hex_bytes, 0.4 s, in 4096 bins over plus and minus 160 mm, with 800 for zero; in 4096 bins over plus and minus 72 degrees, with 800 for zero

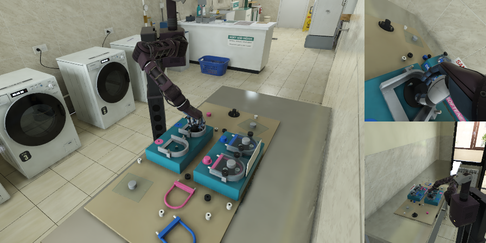R 39 590 865, 1 100 0, 98 -1 -18, 30, tips 13 17 104, 20 60 105, 5 59 105, -8 34 50, -18 34 46. Base. Camera 691, -2 55 84, 100 5 0

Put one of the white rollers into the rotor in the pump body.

80B80F747800800800A507FF8148008007F37FF8008008008017FD8237FE800804800800800
